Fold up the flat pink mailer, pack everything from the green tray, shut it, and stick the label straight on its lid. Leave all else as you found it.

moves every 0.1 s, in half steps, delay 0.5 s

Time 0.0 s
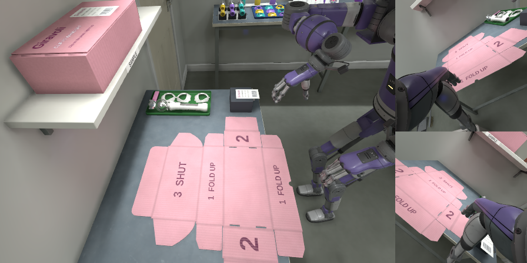C546 R584635416500600500400500497096t515488623i521606624m504606625r487607622e598585492 L606654341500600500600500503096t515512623i521394624m504394625r487393622e694642326

hold
B500501499
B501504495
B503509490
B505513486
B506518481
B507522476
B508525472
B509528469
B511531466
B512534463
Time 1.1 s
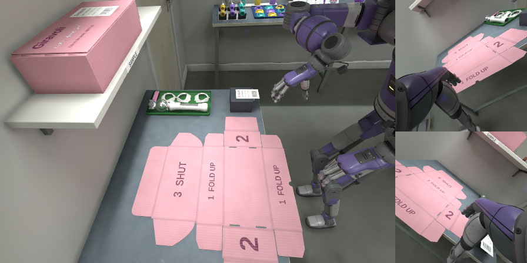C546 R582635415500600500400500500096t515488623i521606624m504606625r487607622e599585490 L603654339500600500600500500096t515512623i521394624m504394625r487393622e688642321

B512536461
B513537459
B513538458
B514539457
B514539457
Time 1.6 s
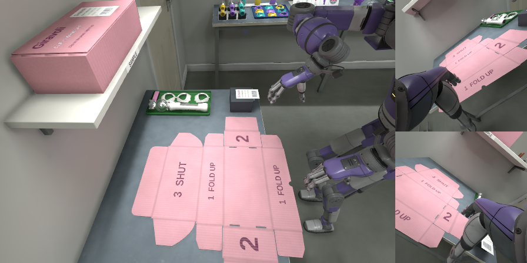C546 R578635413500600500401500511096t515488623i521606624m504606625r487607622e603585485 L589654335500600500599500489096t515512623i521394624m504394625r487393622e672642306

B514538457
B513538457
B512536459
B512534462
B511532465
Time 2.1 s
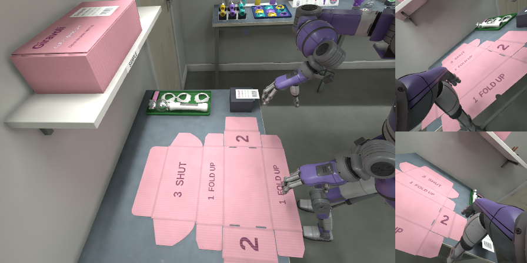C546 R571635409500600500403500526096t515488623i521606624m504606625r487607622e606585478 L570654331500600500597500474096t515512623i521394624m504394625r487393622e647642290

B510530468
B509527471
B507522475
B506518479
B505514484
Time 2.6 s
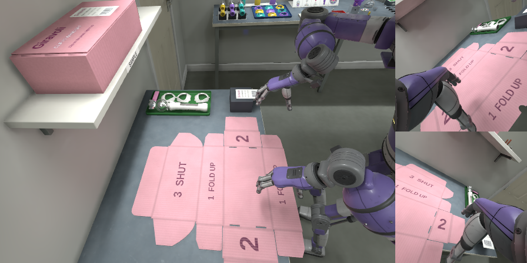C546 R564635408500600500408500540096t515488623i521606624m504606625r487607622e609585470 L552654330500600500592500460096t515512623i521394624m504394625r487393622e622642279

B503511489
B502506494
hold
hold
hold
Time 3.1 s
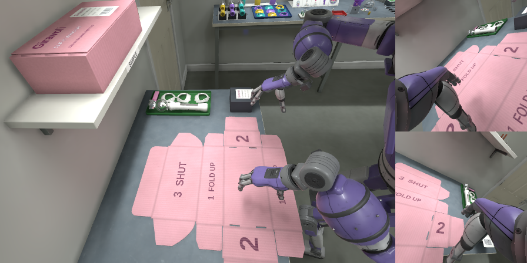C546 R559635408500600500412500548096t515488623i521606624m504606625r487607622e610585466 L540654331500600500588500452096t515512623i521394624m504394625r487393622e607642274

hold
hold
R500504500e500528500 L500504500
R500520500e500598494 L500518500499500498500e487472456
R502536499499500498500e500660481 L501540497499500496500e481468439
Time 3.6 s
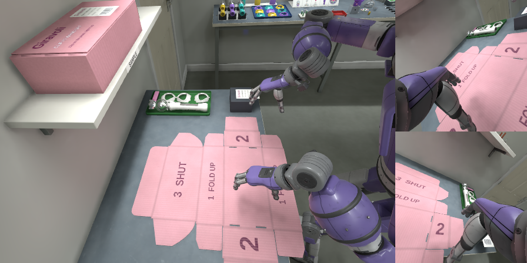C546 R558635408500600500413500550096t515488623i521606624m504606625r487607622e610585465 L538654332500600500587500451096t515512623i521394624m504394625r487393622e605642273

R499536498e502676468 L505552496498500494500e489494461
R500526500e500634468 L505546496498500494500e499520490
Re499554484 L502520499
hold
R500498500501500502500
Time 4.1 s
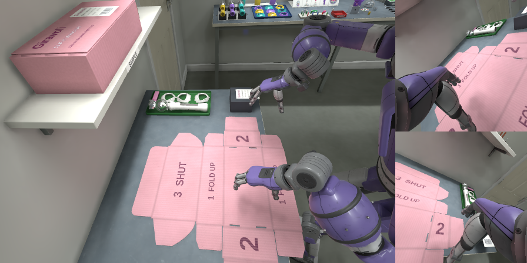C546 R558637408500600499413501549096t515488623i521606624m504606625r487607622e610603464 L538657332501600499587499450096t515512623i521394624m504394625r487393622e603638267

hold
hold
hold
Rt500497499i500504498m500502499
Rt500489495i500513494m500508496r500505498
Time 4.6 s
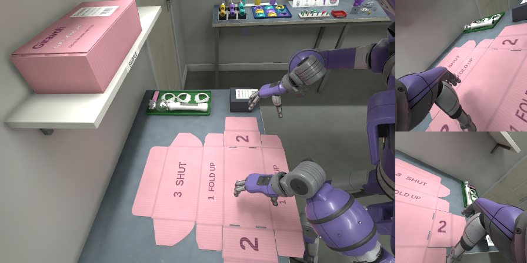C546 R558641407501600499413501549096t515488623i521606624m504606625r487607622e610619459 L539664331504600498587496450096t515512623i521394624m504394625r487393622e603641265

Rt500481489i500517490m500516490r500513492
Rt500480486i500519487m500519486r500516489
Rt500486488i500515487r500516488
Rt499493493m500510492
Rt498497497m500505496r500509493
Rt500499499r500505496
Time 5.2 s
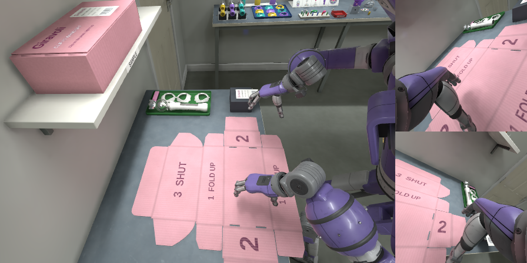C546 R558641407500600499413500549096t515478619i521615620m504614621r487612619e610619460 L539664331504600498587496450096t515512623i521394624m504394625r487393622e603641265

Rt501499499
R496502499
R486504496497496497500
R471510491493488492500e497508491
R456514488488482489500e495514487
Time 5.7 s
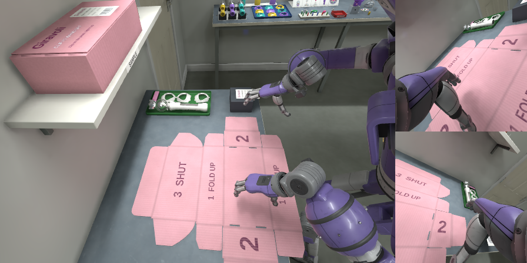C546 R558641407500600499413500549096t514464607i521630607m504630609r487630605e610619460 L539664331504600498587496450096t515512623i521394624m504394625r487393622e603641265

R444518485483478489500e494518483 L500500500
R431518483478476491500e494518481
R421520487472474493500e492520477
R415522491470472498500e494524477
R413524498468474505500e496526476
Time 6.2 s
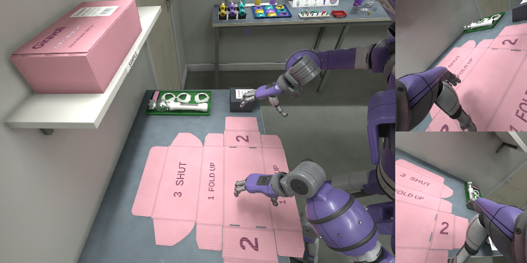C546 R553643406505600495410507543096t515464606i521630607m504630608r487631605e609621458 L539664331504600498587496450096t515512623i521394624m504394625r487393622e603641265

R411526505465476510500e497526473
R413528513465482514500e497526473
R420532521469488519500e498524475
R429534526474494522500e500524477
R439534527477498520500
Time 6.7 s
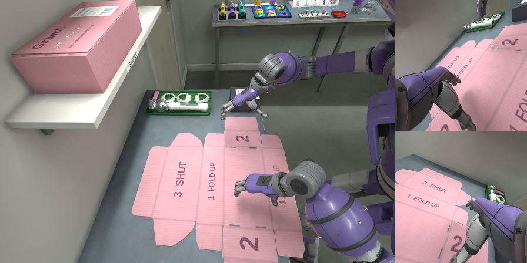C546 R533648402514595474403519517096t515464606i521630607m504630608r487631605e607626452 L539664331504600498587496451096t515512623i521394624m504394625r487393622e603641265

R452534527482502517500
R463528523488504515500
R479520518493504511500
R491510510
hold
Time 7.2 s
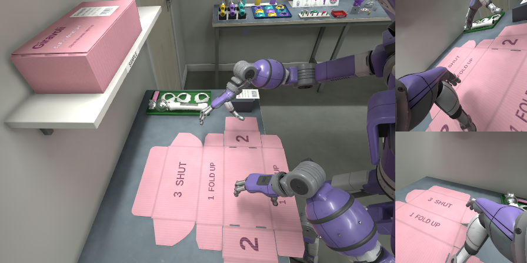C546 R513656407505587451400507503096t515464606i521630607m504630608r487631605e606631445 L539664331504600498587496450096t515512623i521394624m504394625r487393622e603641265

hold
hold
Lt500501500i500499500
Lt500506498i500493497m500496498r500499499
Lt500514493i500485492m500489494r500492496
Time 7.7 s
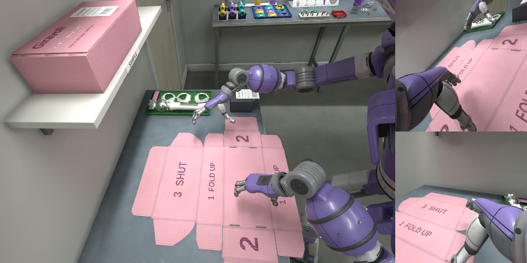C546 R507660410498584446400500504096t515464606i521630607m504630608r487631605e606633444 L539664331504600498587496450096t515512623i521394624m504394625r487393622e603641265

Lt502520487i500479486m500483489r500484490
Lt502519486i500481485m500483487r500482487
Lt499511490m500489491r500488490
Lt499504495m500491492r500493494
Lt499501497m500495496r500494495
Li500499499
L497500499
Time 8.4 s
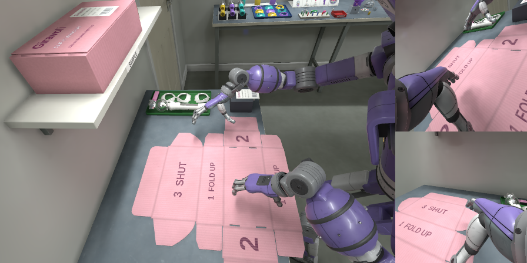C546 R508660410498584446400500504096t515464606i521630607m504630608r487631605e606633444 L539664331504600498587496450096t517531612i521376613m504378615r487379613e603641265

L489502493500498500500
L473502484499494498500e490506508
L452504472501492496500e482512515
L435504459504488492500e475516521
L424502450508486491500e470518525
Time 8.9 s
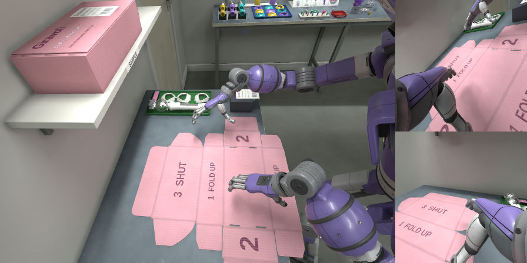C546 R508660410498584446400500504096t515464606i521630607m504630608r487631605e606633444 L539664331504600498587496450096t516536606i521370607m504370608r487370605e603641265

L419498443512486492500e465520529
L419496441518486490500e460520533
L421494442524486490500e455518534
L428492449530488490500e453514537
L436492456535492490500e455510536
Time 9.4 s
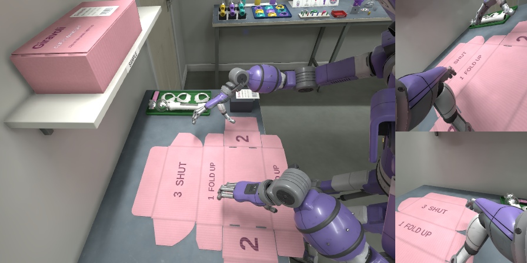C546 R507660410498584446400500505096t515464606i521630607m504630608r487631605e606633444 L526665323509600501590492458096t516536606i521370607m504370608r487369604e598644269

L446490466536496494500e457506536
L457490474535498497500e462504532
L468490486531498498500e469504527
L476492491525498500500e475502521
L484494495517500501500e484500514
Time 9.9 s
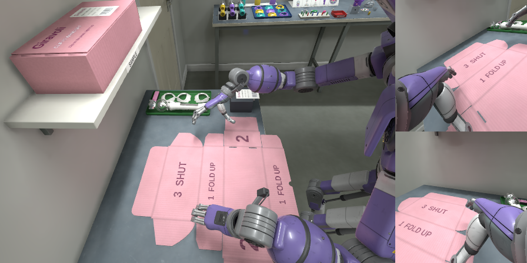C546 R507660410498584446400500505096t515464606i521630607m504630608r487631605e606633444 L507663310518595526593492465096t516536606i521370607m504370608r487369604e586647278

L490496497509500501500
hold
hold
R500508500t500502501i500497502m500498501r500498502 L502508499500500500500t500499502i500502502m500502502r500501502
R499516498t500504503r500494505 L502516499t500497504m500501501r500505505
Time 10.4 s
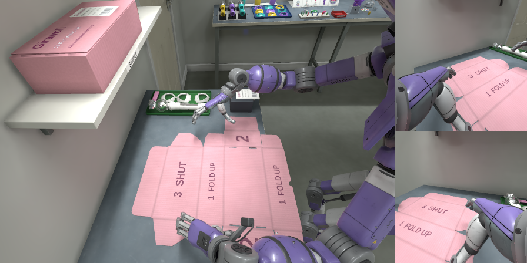C546 R507660410498584446400500504096t515464606i521630607m504630608r487631605e606633444 L498660307519585550594499465096t516536606i521370607m504370608r487369604e578648285

R501518497t500516510i500489506m500494503 L500518500t500485510i499510505m500506502
R501518497t500503504i500496504m500496504 L499518498t500497504i500504504m500504504r500504503
R500518500t500501502i500497503m500496504r500496503 L501518497t500498502i500503503m500504504r500504503
R499518498t500497500i500499502m500497504r500495504 L502518499t500503500i500500502m500502504r500506504
R501518497t500501501i500496504m500496504r500495504 L502518499t500499501i500505504m500505504r500505504
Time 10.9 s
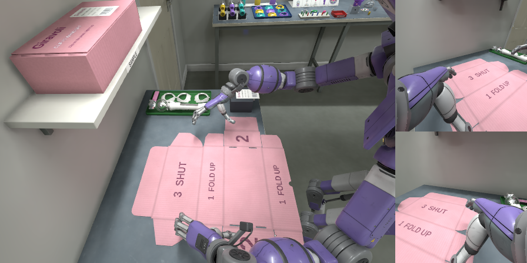C546 R507662410498584446400500504096t515465607i521628609m504629609r487629607e606633443 L498662307519584551594500465096t515535607i521372608m504371609r487371606e578648285

R502518499i500495504m500495504r500495504 L501518497t500496503i500505504m500505504r500505504
R500518500t500503502i500495504m500495504r500496503 L501518497t500497501i500506504m500505504r500504503
R499518498t500505503i500493504m500494504r500494504 L500518500t500495503i500506504m500505504r500505504
R501518497t500507504m500495503 L500518500t500493504i500505503m500505503r500505503
R502520499t500504502i500494503m500494503r500494503 L500518500t500492504i500505503m500506503r500505503
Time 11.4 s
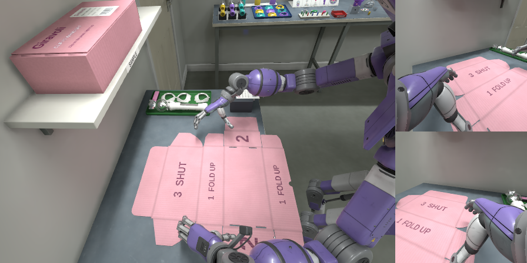C546 R508667410498584446400500504096t515471613i521621614m504623615r487621613e607635442 L498667307519584551594500465096t516529613i521378614m504376614r487379612e579649286

R500518500t500503501i500496502m500495503 L501518497t500493504i500505503m500506503r500504502
R500518500t500504502i500496502m500496503r500495503 L501518497t500493503i500505502m500503501r500505503
R500518500t500503502i500497502m500496503 L501518497t500481505i500515505m500508502
R502518499t500505503m500495503r500496502 L500520500t500503498i500503502m500503502r500504502
R501518497t500503502i500497502m500495502 L500520500t500501501r500503502
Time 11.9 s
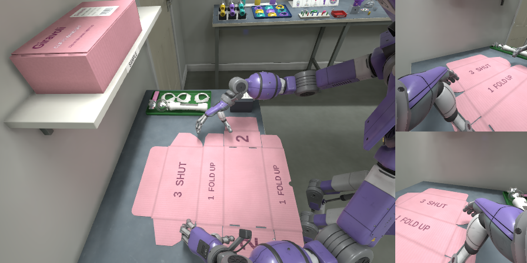C546 R508671409498584446400500504096t515478617i521613620m504615620r488614618e607636441 L498671306519584551594500465096t515521618i521386619m504385620r488386617e580650286

R501522497t500504503i500497502r500498501 L502522499t500507499i500497500m500501502
R502528499t500504503 L502526499t500500501m500502502
R504530499t500507502i500497501m500498501 L504528499t500494502i500503502m500502501r500501500
R512520498t500518504i500490503m500494501 L513522500t500483504i500509503m500505501
R523510499t500501501i501500500m500501500 L523510499t500496501i500501500m500501500
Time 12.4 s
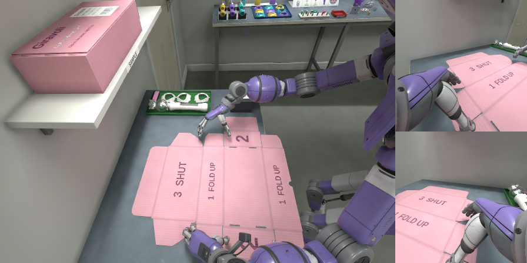C546 R508676409498584446400500505096t515483620i521608623m504608625r488608621e608638440 L499676306519584551594500465096t515514621i521394623m504391623r488392621e581651287

R521508499m500502500 L521506499t500504499i500498499
Ri500505498r498496501 Lt500509498m500498500r499505502
Lr498506502
Rr498494502 L500504500
Rr497494502 Lr498507502 B499499500
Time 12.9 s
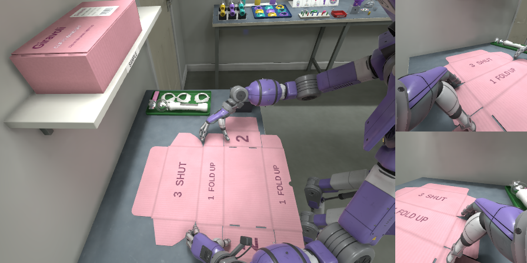C546 R510681409497584446400499505091t515496625i521601626m504603626r489610621e610640439 L501681306518584551594501465090t515503625i521401626m504395625r489389620e584653288

Rr497493502 Lr497507502 B492494501
Lr497508503 B481487504
Rr497491503 Lr497510503 B472479506
Lr497511504 B469477506
Rr497490503 Lm500502500r497511503 B474481504
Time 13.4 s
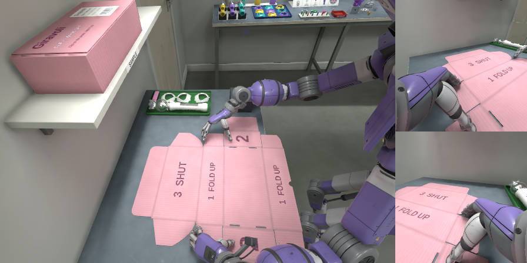C546 R511681409497584446400499504096t515488623i521606624m504606626r489610620e611641440 L502681306518584551594501465096t515513623i521399626m504394625r489390620e586653288

Lm500501500 B485490502
Rr498492502 Lr498509502
Lr499508502
hold
Rr498498501 Lr497503501
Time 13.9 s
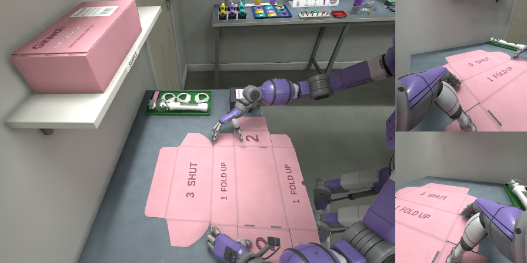C546 R526681409497584446400498503096t515487623i521606624m504607626r488608621e625641441 L519681305517584551594502466096t515512623i521399626m504393625r487393622e602653289

Rr498499501 Lr497501501
Rr498500501 L501508502501500496500r496501501
Rr498501501 Lr496500500
Rr498502500 Lr496499500
Rr498503500 Lr496498500
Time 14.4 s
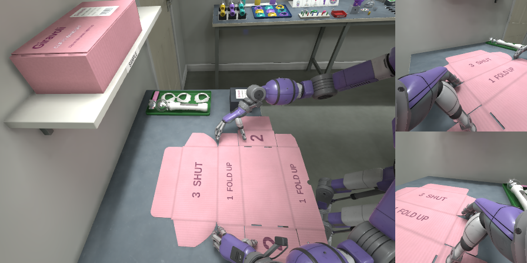C546 R527680409496584446400498503096t515487623i521606624m504607626r487602623e627641441 L519681305517584551594502466096t515513623i521399626m504394625r489398623e603653288

Rr498503499 Lr496498500
R503488501500498500500t500501501i500499501m500499500r499502499 L498490501500500500500r496497500
R518452502501492504500t500507502i500499500m500498500r500502499 L497460503499502498500r496497499
R540434505503484509500t500520504i500492502m500494500r501498499 L504440507496510499500i501495498m500499500r499497499
R571462510506476517500t501540503i499479504m500487500 L522452514492526507500r502498499
R591496511506472525500t500500499i500499500m500498500 L536480519487538513500t500501499i500494498m500498499r503498499
R596510510508470529500t500492499m500501500r500497500 L540498524487542517500
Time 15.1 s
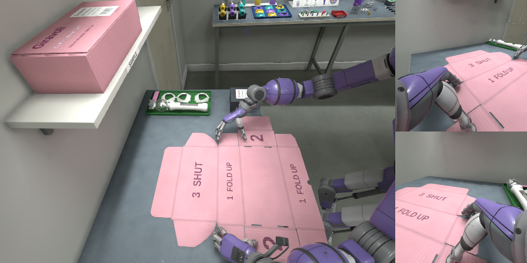C546 R527680409496584446400498503096t515488623i521606624m504606626r486605622e627642442 L520680305516584551594502467096t515513623i521399626m504394625r486395623e604654288

R597510505508468531500t500499499i500503499m500498500r500495500 L541504528485544518500t500502499i500495498r501499499
R595506499508468531500t500493498i501508497m500497499r500496500 L540506531485542518500m500499500
R594502497508468529500t500496498i501501498m500496500r500495500 L538506531485542518500i500498499m500499500r500499499
R595498495510468528500t500491499i501505498m500500499 L539504535487544519500
R594496491510470528500t501511501i500499500m500495500r500496500 L541502539487544519500t500501499m500499499r500498499
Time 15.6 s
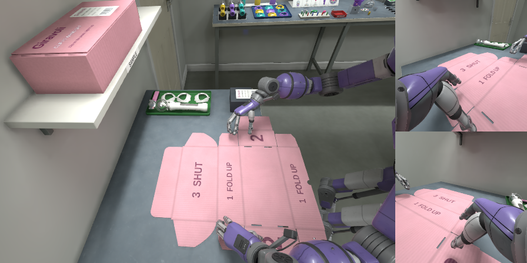C546 R545672411491587451403481483077t515504626i520593628m504600626r487602622e644647452 L526672308520590540584506445096t515513622i521394624m504392624r487392621e604651285

R595494489508470531500t500502500i500504499m500496500r500497500 L542502543485542518500i500496498
R599492485508468529500t500500499i500497499m500494500r500495500 L543502545485542518500t500502499i500495498m500498499e513506502
R602488482508468529500t500496498i500494498m500495500r500495500 L543500547487542517500
R600488477508470529500t500500499i500492499m500495500r500495500 L546502548487542517500t500502499i501495497r500499499
R597494469504472530500t500503500i500497500m500496501r500495500 L549502551485544518500
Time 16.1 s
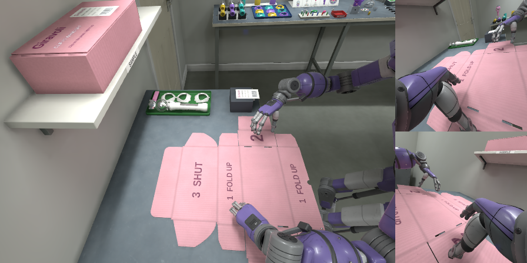C546 R569672410481587455420459455080t515500625i521595626m504596625r487596622e668649459 L536673316515597520555509417096t515514622i521395624m504391624r487391620e608652283

R583506463499478528500t500505500i500494500m500495500r500495500 L546506550487540517500r500498499
R562524453489484525500t500505500m500496500r500495500 L540516543490532514500i500496498
R542542443481488524500t500504500m500495500r500495500 L530526532493524511500
R523558437472492522500t500504500i500495500m500496500r500495500 L518530517496514506500m500499499
R506562437471496520500t500505500m500496500r500496500 L509532508e514508510
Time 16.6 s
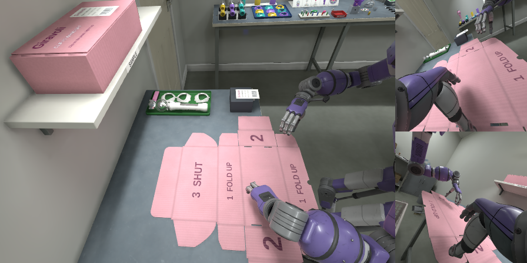C546 R594670404469583454449445434070t515503624i521588625m504588625r488589621e690645462 L547674328503600503518502402096t515517620i521393624m504389623r487389619e612653283

R481548445477498514500i500496500 L501530502e512508511
R464532455486500509500t500504500 L500528500e511506507
R453516467t500510499i500494499m500496499 L500528500e510506503
R452496478501502497500t500511499i500493499 L500524500i500496497e508504504
R457472485504508488500t500505500i500497500m500499500 L500522500i500495497m500500501
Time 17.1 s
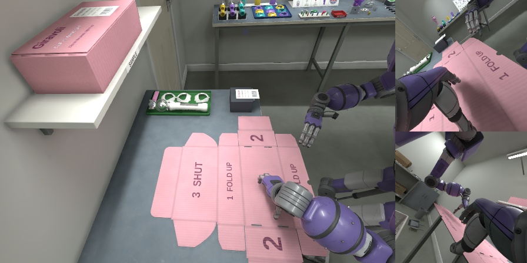C546 R604680389457566438468425442056t515510624i521581625m504581625r488581622e700654445 L554680335495600497499497400096t515517620i521393624m504389622r487388619e615654283

R465456489509514482500t500495501i500506501m500505501r500503500 L500520500i500495496
R470452487513518483500t498491501i500510501m500507501r500505500 L500520500493500498500i501494495m500500502
R471456484514520487500t498496500i500506500m500504500r500502500 Li501494494
R469458483515522489500t497496500i500507500m500506500r500505500 Lm501497501
R466462482515520489500t497499500i500505500m500505500r500504500e468504505 Lt500492503i500504503m501500501
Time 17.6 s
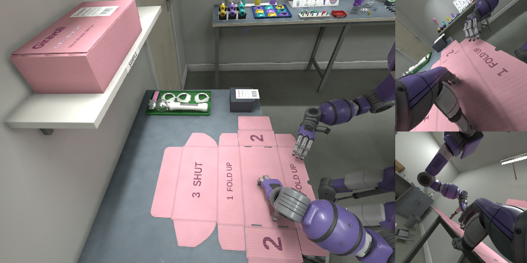C546 R593682381456562435468422447041t517519624i521574624m504577625r488580622e691660438 L554683335494600500500500400096t515517620i521393624m504389621r487388619e617655284

R462464481514520487500t497498500i500507500m500507500r500506500e468520469 L502518499t500478505i499514507m501504501
R457468485516522486500i500505500r500505500 Lt501460504i499524508m501509502
R456472488516522484500t497501500i500505500m500505500r500505500 Lt501454503i499524506m501512503
R456478488514522485500t497501500i500505500m500505500r500505500 Lt502464503i500520504m501509502
R452480489513522483500t497500501i500505500m500505500r500505500 Lt502476502i500514503m500503501
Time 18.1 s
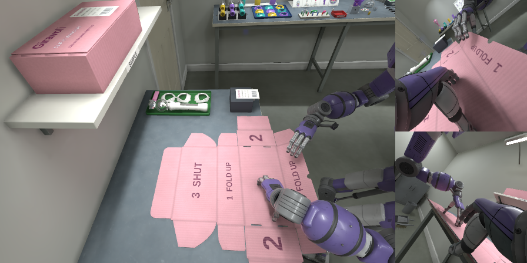C546 R587672378455575451449434445069t516501624i521585625m504586625r488586622e686658445 L554684335493600501500501400096t515517620i521387618m503388621r487388619e618655284

R450482490513522483500t498499501i500504500m500504500r500504500e435512450 Lt502491501i500508502m500500501
R448486490513522483500t498499501i500504500m500504500r500505500e426502468 Lt502501500i501502501m500497501
R449490492513522481500t499501501i500504500m500504500r500505500e423496480 Lt502508499i501499500m500496500
R449494492511522482500t500501501i500505500m500505500r500505500e420490483 Lt502512498i501497499m500495500
R459508491512522479500t501501501i500505500m500505500r500505500e429488490 Lt502514498i501495499m500494500
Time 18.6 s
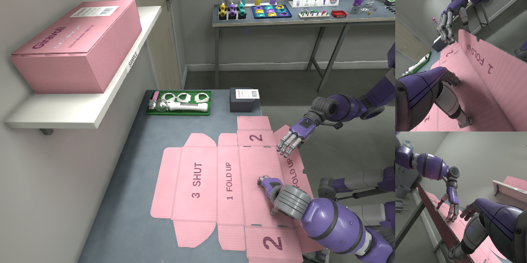C546 R577666375459586470430449449082t514497624i521594625m504594625r487594622e676665428 L554683335494600498500497400084t513496625i520397624m504397623r487388619e617655284

R484536491512522475500t501502501i500504500m500505500r500504500e453490497 Lt502516498i501494498m500495500
R509558489513522470500t501501500i500504499m500506500r500506500e478496486 Lt501510498
R530568483514522466500r500504500 Li500497499
R535564480512518466500i500503499 Lt501505499
R517556488509512476500 Lt501504499m500496501
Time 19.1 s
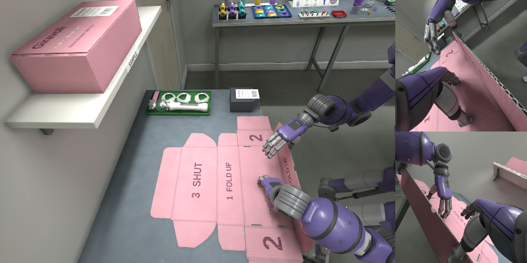C546 R566665373470594486414467460096t514488623i521601625m504600626r487601622e657664422 L554683335494600499499499400093t514503624i520397624m504393623r487388619e617655284

R496546495505506484500t501500500
R484544503504502488500t501501500 Li500499499
R484540503503500490500
Lt500502499
R496526506t500501500 Lt500501500
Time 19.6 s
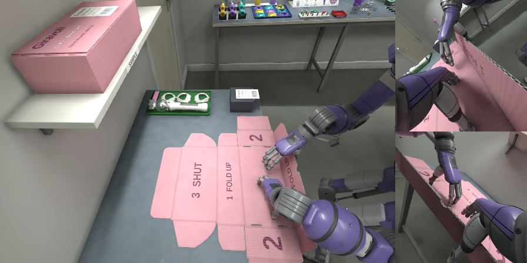C546 R572679369494600498404493473096t515488623i521605624m504606626r487607622e654664416 L554683335493600500499500400096t515513622i521391622m504393622r487388619e618655284

Rt500503501m499505501 Lt500498501i500502501
Rt500503501m499506501 Lt501494502i500504502m500498502
Rm499507501 L496504489492500494500t501493502m500499502
Rm499508501 L493466462493496492500t501495501i500502501m500498502
Rm498509501 L486438429494490489500t501500500i500500499m501500501
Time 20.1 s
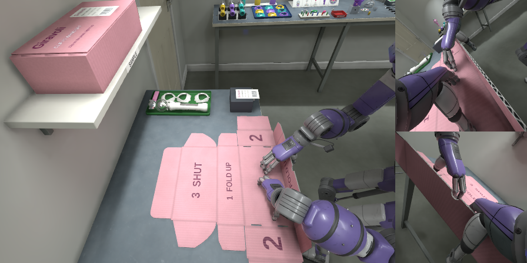C546 R570683369495600499404495473096t516489623i521606624m505602625r487607622e653664415 L554683335493600501500501400096t515515621i521390621m504393622r487388619e618655284

Rm498511501 L484442398497482486500t500508497i500496498m501498499e490456444
Rm498512500 L485464382502470480500t500508497i500495498m500497499e504456444
Rm498511500 L485480387511454475500t500506498
Rm498510500 L486488403518440473500t500503499m500498499r500499500
Rt499501500 L487494424523432475500
